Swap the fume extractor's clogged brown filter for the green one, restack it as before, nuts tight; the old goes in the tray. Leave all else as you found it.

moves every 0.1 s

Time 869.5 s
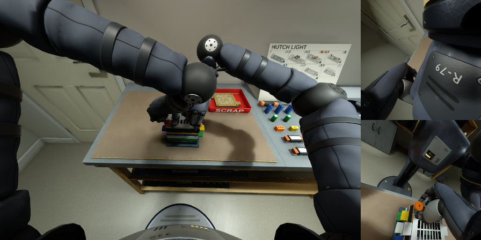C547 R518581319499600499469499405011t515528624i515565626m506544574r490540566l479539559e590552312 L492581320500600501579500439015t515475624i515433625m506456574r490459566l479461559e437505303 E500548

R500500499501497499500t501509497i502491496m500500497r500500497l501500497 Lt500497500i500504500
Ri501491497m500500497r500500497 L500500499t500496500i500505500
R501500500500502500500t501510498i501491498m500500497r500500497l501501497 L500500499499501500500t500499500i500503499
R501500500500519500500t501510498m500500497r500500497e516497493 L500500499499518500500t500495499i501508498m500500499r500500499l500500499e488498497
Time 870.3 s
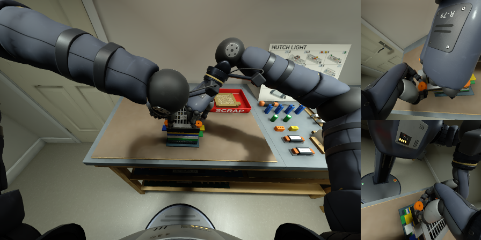C547 R518581319501600499416500446009t514530624i516564625m507544567r490540559l479540553e606551304 L492581320500600499522500403010t516471624i515437625m506456571r490459563l479460556e421508301 E500548

R501500499501555501500 L500500499500555499500t500491498i502511497m500500497r500500497l500500498e442526487
R500500499500552500500m500500497e527481474 L500500499500552500500t499494499i501507498m500500497r500500497l500500498
R500500499500548501500r499501499l500501499e518474478 L500500499500548500500t499495499i501506499m500500497l500500498
R500500499500545501500 L500500500500545500500t499494498i501507498m500500497r500499498l500499498
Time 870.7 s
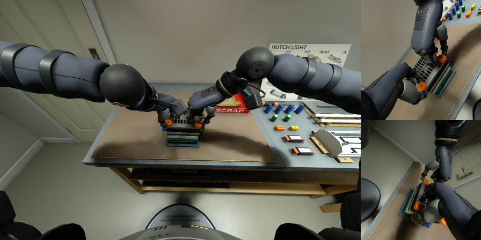C547 R518581319500600499402500520010t514529624i516564625m507544564r490541557l478541552e617542293 L492581320499600499447499415011t515472624i515437625m506456567r490460559l479460554e399520295 E500548

R500500499500543501500 L499500500500542499500t500492498i501509498m500500497
R500500499500542500500t503510497m500501499r500502499 L500500500500541499500t500494499i501507498
R499500499500541500500e487476506 L500500500500541500500m500499500r499499500e491531505
R499500499501541500500 L500500500500542500500t500495499i501505499m500500501l500500501e499537513
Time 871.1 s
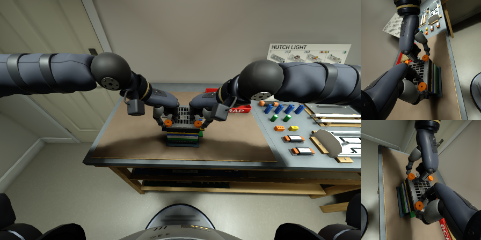C547 R518581319499600499434500575010t514530624i515564625m507545563r490543556l478542551e616534292 L492581320500600500407499463011t516472624i515437625m506455564r490459558l479459552e391532295 E500548

R499500499500543500500 L499500500500543500500m500500502
R499500499500547500500e459470520 L499500500501547500500t499493499i501505499
R499500499500551499500t504509498 L500501500501551500500t499492498i501508498
R498500500500553499500 L500500500500554500500t498491498i501509498m500500499r500500499l500500499
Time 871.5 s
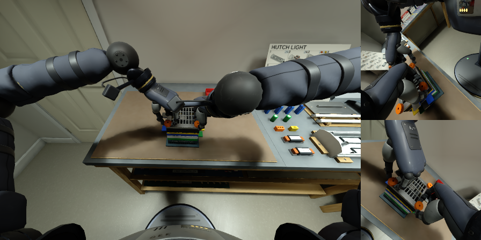C547 R519581319499600500498500600010t514530624i515565625m507545563r490543556l478542551e600522300 L492581320500600500405499531011t516472624i515437626m507456566r490458559l478459553e397544303 E500548

R498501500499554499500e441475516 L500500501500555500500t498490497i501510497m500500498r500499498e540512527
R499501499499555499500e440461501 L500501501500555500500t499490497i502512496m500500497l500499498
R499501499500551499500t503507498i501493498e442453487 L500501500500551500500t499492498i502509497m500500499
R499499500500532499500t500499500i499500500 L500500500500532501500t500500501i500501500m500500501r500501501l500500501
